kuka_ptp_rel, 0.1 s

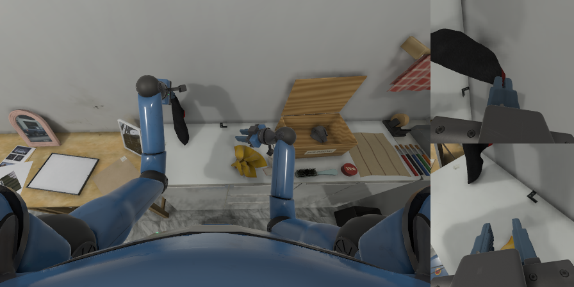R joints 6 4 113 41 -86 -56, 547 -120 191, 47 61 -64, 83 -55 9, 32. L joints 0 28 106 3 -92 86, 686 203 312, 67 -6 -74, 73 -8 67, 3. Torso joints 717. Base. Head 0 58. Camera 99 0 832, 53 0 -85, 0 -100 0

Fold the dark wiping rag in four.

R: PTP_REL {A1 -0.61, A2 0.32, A3 0.40, A4 -2.90, A5 -0.17, A6 1.31}
L: PTP_REL {A1 -0.54, A2 -0.62, A3 0.51, A4 -0.84, A5 -0.04, A6 0.66}
L: GRIP(4.3)
